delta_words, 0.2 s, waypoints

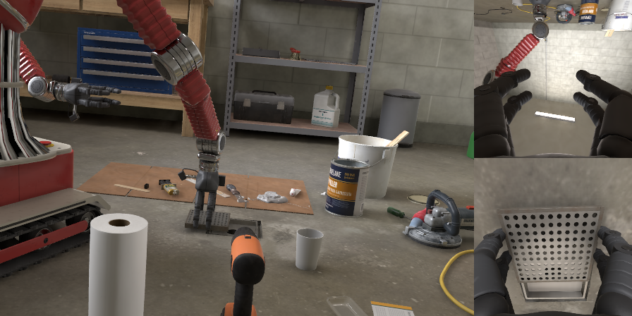R -54 524 1465, -1 100 -1, 3 1 100, 123, tips 19 -72 147, 18 67 147, -18 68 147, -18 -71 146. L -381 201 1591, 98 1 -19, 19 1 98, 63, tips 19 39 146, 18 -39 146, -18 -40 147, -18 40 146. Camera 549, 2 22 98, 100 -9 0

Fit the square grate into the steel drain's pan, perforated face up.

R right 1 away 2 tipaway 0 close 15t500527505i500455502m500455502r500551503 L left 1 up 1 near 1 tipaway 0t500500500i500500500m500499500r500500500
